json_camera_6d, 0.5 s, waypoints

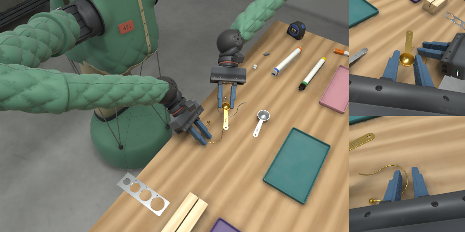R 101 73 917, 64 74 20, -58 64 -51, 20. L 167 -37 912, -8 99 -9, -100 -8 5, 27. Camera 782, 1 -62 -79
{"right": {"position": [0.101, 0.073, 0.917], "rotation": [0.501, -0.213, -0.839, -0.577, 0.640, -0.507], "gripper": 0.020}, "left": {"position": [0.167, -0.037, 0.912], "rotation": [-0.045, -0.095, -0.994, -0.996, -0.076, 0.052], "gripper": 0.027}}

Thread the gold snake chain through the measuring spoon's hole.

{"right": {"position": [0.101, 0.075, 0.919], "rotation": [0.498, -0.217, -0.840, -0.577, 0.640, -0.507], "gripper": 0.000}, "left": {"position": [0.167, -0.037, 0.912], "rotation": [-0.044, -0.096, -0.994, -0.996, -0.076, 0.052], "gripper": 0.000}}
